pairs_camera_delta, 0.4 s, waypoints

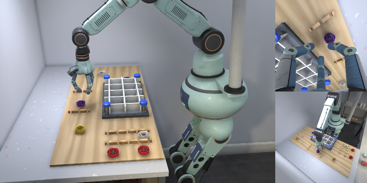R -244 -11 1315, 1 89 45, -53 -38 76, 39, tips 0 -28 147, 24 14 147, -24 13 147. Base. Camera 685, 0 -89 -45

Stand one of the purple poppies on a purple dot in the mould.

position x=-31 y=+38 z=+29 rotation rx=+0.1 ry=-0.2 rz=+0.4 grip=+1 thumb thumb_x=+0 thumb_y=+1 thumb_z=+0 index index_x=+0 index_y=+0 index_z=+0 middle middle_x=+0 middle_y=+0 middle_z=+0 | base forward=+0 left=+0 turn_left=+0.0
